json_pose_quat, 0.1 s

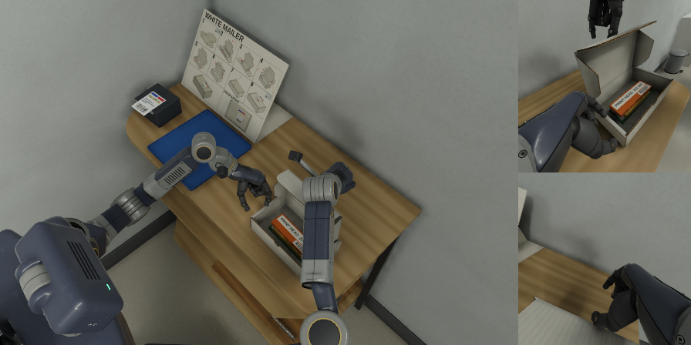R 694 -39 1048, 11 31 -94, 99 -4 11, 30, tips 15 16 125, 15 78 125, 6 44 75, -10 40 66, -21 39 60. L 562 95 930, -20 -43 -88, -89 46 -2, 27, tips 15 -17 124, 16 -75 125, 6 -43 75, -10 -40 66, -21 -39 59. Base. Camera 94 -414 2019, 41 43 -80, 73 -68 0
{"right": {"position": [0.694, -0.039, 1.048], "rotation": [0.074, -0.704, -0.690, -0.152], "gripper": 0.030, "thumb": [0.015, 0.016, 0.125], "index": [0.015, 0.078, 0.125], "middle": [0.006, 0.044, 0.075], "ring": [-0.010, 0.040, 0.066], "little": [-0.021, 0.039, 0.060]}, "left": {"position": [0.562, 0.095, 0.930], "rotation": [0.202, 0.504, -0.829, 0.136], "gripper": 0.027, "thumb": [0.015, -0.017, 0.124], "index": [0.016, -0.075, 0.125], "middle": [0.006, -0.043, 0.075], "ring": [-0.010, -0.040, 0.066], "little": [-0.021, -0.039, 0.059]}, "base": [0.000, 0.000, 0.000]}

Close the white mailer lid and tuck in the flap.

{"right": {"position": [0.665, -0.037, 1.040], "rotation": [0.066, -0.716, -0.690, -0.088], "thumb": [0.015, 0.016, 0.124], "little": [-0.021, 0.039, 0.059]}, "left": {"position": [0.560, 0.095, 0.921], "rotation": [0.208, 0.504, -0.829, 0.127], "thumb": [0.015, -0.018, 0.124], "index": [0.015, -0.076, 0.125]}}
